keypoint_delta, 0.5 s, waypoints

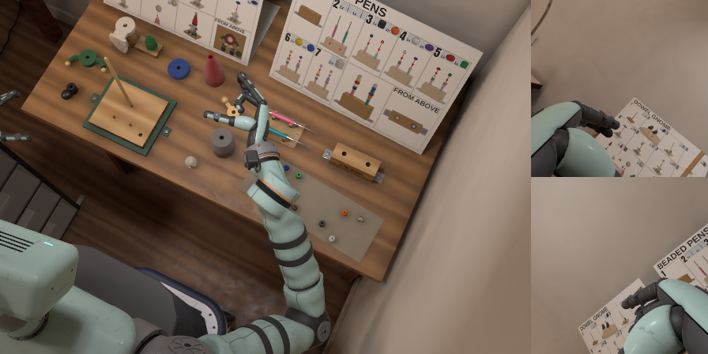R -77 991 457, -81 -3 59, 58 12 81, 61, tips 13 -11 103, 13 89 104, 5 37 63. L -519 1157 489, 94 1 34, 34 9 -94, 81, tips 13 10 103, 18 -89 104, 3 -89 105. Base. Camera 1368, -1 96 29, 100 1 0

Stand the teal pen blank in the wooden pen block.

R573562553519617484514603478t500500500i501500500m500500500 L500501501500500500500500500 B500500500
